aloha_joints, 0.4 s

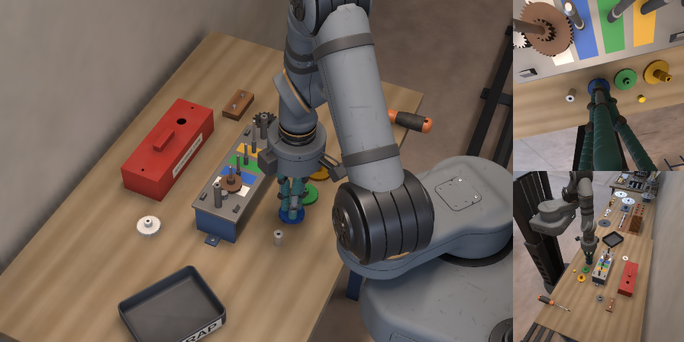R joints -52 99 42 128 -3 12 -80, 358 -92 35, 0 0 -100, 49 -87 0, 11. Torso joints 804. Base. Camera 70 694 1059, 28 -61 -74, -91 -42 0
[-0.911, 1.732, 0.727, 2.227, -0.045, 0.212, -1.399, 0.09, 0.804, 0.000, 0.000, 0.000]

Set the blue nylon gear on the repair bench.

[-0.914, 1.733, 0.775, 2.217, -0.047, 0.171, -1.374, 0.19, 0.804, 0.000, 0.000, 0.000]
